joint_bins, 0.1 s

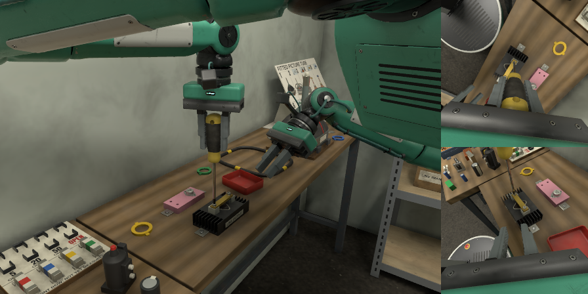R joints 8 20 -38 120 -125 73 -40, 391 32 102, 2 77 -63, 100 -3 -1, 24. L joints 77 47 -92 132 75 -88 -142, 401 167 191, 0 1 -100, 74 67 1, 31. Torso joints 686. Camera -116 492 414, 78 -51 -35, -55 -83 0

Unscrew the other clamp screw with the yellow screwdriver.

128 128 128 128 128 128 128 55 125 128 131 128 127 125 168 0 128
